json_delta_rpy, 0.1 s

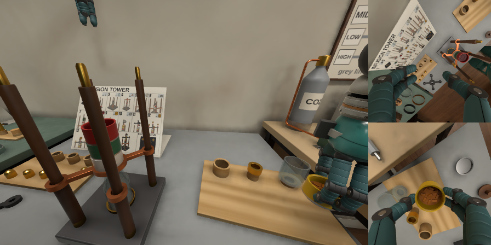R 407 -244 861, 1 -1 -100, -88 48 -1, 48, tips 0 -33 145, 12 33 146, -12 32 147. L 549 296 1202, 0 1 -100, -81 -59 -1, 51, tips 0 35 146, 12 -34 147, -12 -33 147. Base. Head 7 23. Camera 200 11 1073, 91 11 -39, 12 -99 0

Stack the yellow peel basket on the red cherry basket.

{"right": {"position": {"x": -0.1, "y": 18.8, "z": 17.5}, "rotation": {"roll": 0.1, "pitch": -0.2, "yaw": 1.2}, "grip": 0.26}}
